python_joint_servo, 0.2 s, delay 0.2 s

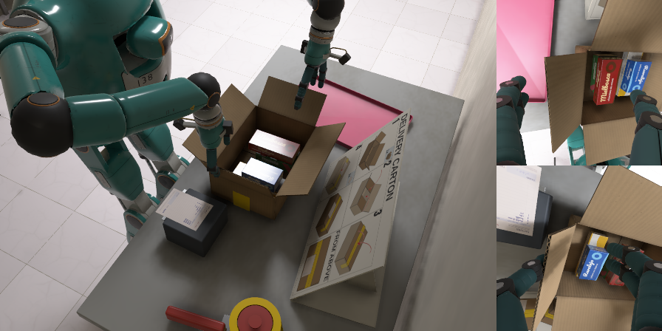R joints 102 64 -95 118 98 -60 -37, 395 -126 175, 1 18 -98, -32 93 17, 71, tips 0 -46 145, 12 42 147, -12 42 147. L joints 77 57 -60 91 -85 82 -43, 505 165 180, -1 -25 -97, -2 -97 25, 126, tips 0 75 145, 12 -74 147, -12 -74 147. Torso joints 479. Base. Camera 765 -725 993, -28 57 -77, 90 44 0
right.servo_j([1.776, 1.118, -1.660, 2.067, 1.714, -1.052, -0.644])
right.gripper.move(0.071)
right.move_thumb(0.000, -0.046, 0.145)
right.move_index(0.012, 0.042, 0.147)
right.move_middle(-0.012, 0.042, 0.147)
left.servo_j([1.342, 0.989, -1.046, 1.581, -1.492, 1.436, -0.744])
left.gripper.move(0.126)
left.move_thumb(0.000, 0.075, 0.145)
left.move_index(0.012, -0.074, 0.147)
left.move_middle(-0.012, -0.074, 0.147)
torso.move(0.479)
base.move(0.000, 0.000, 0.000)

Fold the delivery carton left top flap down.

right.servo_j([1.803, 0.915, -1.650, 1.985, 1.693, -1.043, -0.509])
right.gripper.move(0.069)
right.move_thumb(0.000, -0.043, 0.146)
right.move_index(0.012, 0.043, 0.147)
right.move_middle(-0.012, 0.043, 0.147)
left.servo_j([1.372, 0.900, -1.072, 1.564, -1.535, 1.428, -0.669])
left.move_thumb(0.000, 0.076, 0.145)
